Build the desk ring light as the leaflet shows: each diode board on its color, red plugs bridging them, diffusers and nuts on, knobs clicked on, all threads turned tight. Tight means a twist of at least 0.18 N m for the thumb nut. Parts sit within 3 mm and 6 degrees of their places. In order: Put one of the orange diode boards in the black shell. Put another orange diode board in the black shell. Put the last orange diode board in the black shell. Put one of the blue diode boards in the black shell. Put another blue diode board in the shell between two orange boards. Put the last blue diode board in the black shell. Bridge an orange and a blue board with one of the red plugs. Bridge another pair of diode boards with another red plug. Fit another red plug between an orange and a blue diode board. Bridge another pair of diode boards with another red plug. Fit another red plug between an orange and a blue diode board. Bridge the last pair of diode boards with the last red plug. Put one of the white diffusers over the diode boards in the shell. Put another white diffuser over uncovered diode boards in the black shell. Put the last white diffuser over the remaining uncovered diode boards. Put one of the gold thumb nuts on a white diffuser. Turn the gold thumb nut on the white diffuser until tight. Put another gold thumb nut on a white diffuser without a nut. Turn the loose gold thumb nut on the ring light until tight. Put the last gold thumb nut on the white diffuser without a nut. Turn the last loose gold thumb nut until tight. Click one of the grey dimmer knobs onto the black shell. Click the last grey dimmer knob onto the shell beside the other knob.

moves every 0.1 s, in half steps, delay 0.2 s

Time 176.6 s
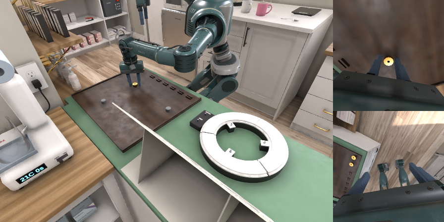C541 R463580564500600500512500599110e498537630 L452632463500600499400500498036e513578420

hold
hold
hold
hold
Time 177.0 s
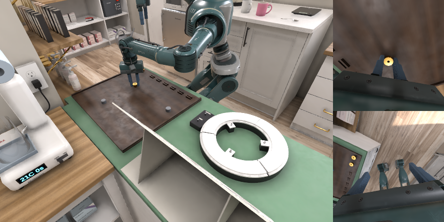C541 R463580564500600500512500599110e498537630 L452632463500600499400500499024e513578420

L500486500
L501470497500498500500
L509448489500492500500
L522438473500484500500
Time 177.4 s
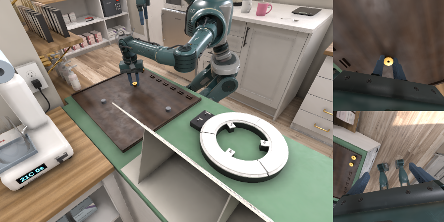C541 R463580564500600500512500599110e498537630 L452629463500600499400500498024e513577420

L544448448500472500500
L561468426500458500500
L574484413500450500500
L579494407500448500500
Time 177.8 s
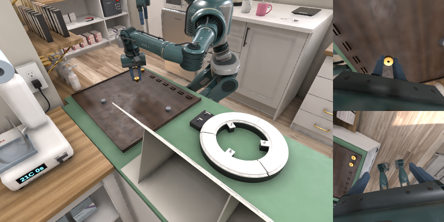C541 R463580564500600500512500599110e498537630 L460618453500600500402500478024e525575415

L579498407500448500500e610498487
L578498405501446497500e606502495
L578498405501446497500e599506503
L578498405500446500500
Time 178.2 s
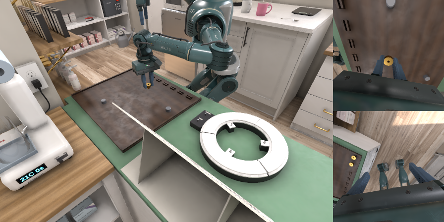C541 R463580564500600500512500599110e498538630 L477617433500600500418500443024e549574412

L578498405498446501500
L580498404499446498500
L578498405499446498500e570502520
L578496405499446498500e561504521
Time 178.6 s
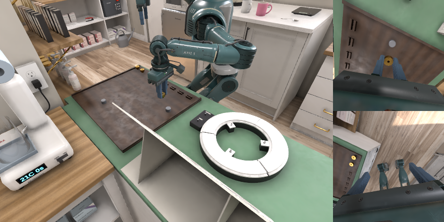C541 R463580564500600500512500599110e498537630 L494617412500600500447500415024e568574415

L580496404500446500500e551502521
L580498404500448500500e544502518
L580498404497448499500
L580498404497446499500
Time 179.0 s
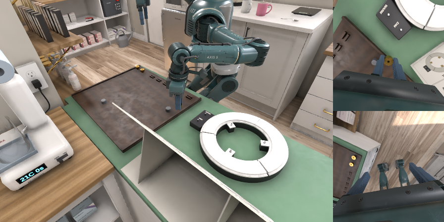C541 R463580564500600500512500599110e498537630 L511617392500600501484501401024e580575419

L580496404499446498500
L580496404499446498500
L577496404497446499500
L575496405497448499500
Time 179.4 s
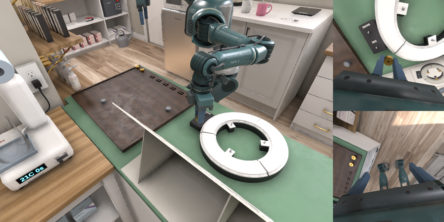C541 R463580564500600500512500599110e498537630 L528616372500600501524501403024e583573421

L571498412497452499500
L562498424497460499500
L543498446499472498500
L525498466499482498500
